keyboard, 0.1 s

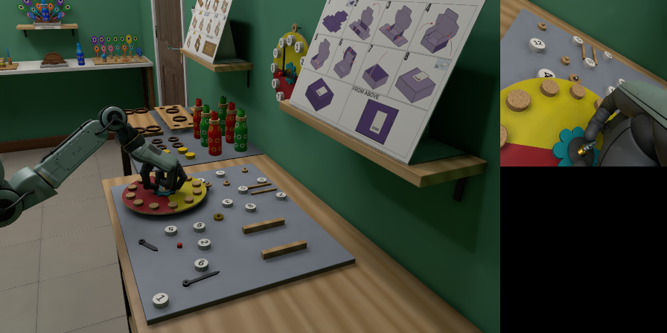R -247 568 1054, 0 100 0, 100 0 0, 17, tips 23 31 129, 23 80 131, 8 54 78, -13 50 69. Base. Camera 610, 1 42 91, 100 -2 0

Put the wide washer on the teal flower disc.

> x15 index 0 2 1
